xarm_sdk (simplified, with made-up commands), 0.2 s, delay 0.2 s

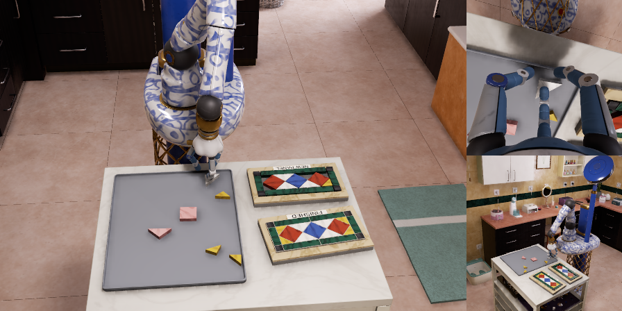R 340 68 854, -15 -4 -99, 27 96 -8, 36, tips 0 -27 147, 23 13 147, -21 12 146. Base. Camera 1767 33 2001, -79 6 -61, 7 100 1
arm.set_servo_cartesian([339.8, 68.4, 853.9, -175.6, -7.6, 163.7])
arm.set_gripper_position(215)
arm.move_thumb(0.0, -26.9, 146.8)
arm.move_index(23.2, 13.0, 146.8)
arm.move_middle(-21.0, 12.3, 145.7)
base.move(0.0, 0.0, 0.0)

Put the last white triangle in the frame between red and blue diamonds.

arm.set_servo_cartesian([342.8, 68.9, 853.5, -175.6, -7.6, 163.7])
arm.set_gripper_position(231)
arm.move_thumb(0.0, -26.4, 146.7)
arm.move_index(23.3, 13.0, 146.8)
arm.move_middle(-25.0, 14.3, 146.7)
base.move(0.0, 0.1, 0.0)
